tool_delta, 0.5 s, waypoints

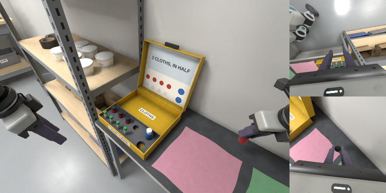R 353 415 278, 2 92 38, 100 0 -6, 24. L -279 388 256, 17 97 19, -74 0 67, 43. Base. Head 3 41. Camera 552, 0 66 75, 100 0 0

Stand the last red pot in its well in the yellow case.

R554310520520501452496 L500500500500500500500 B500500500 E500500
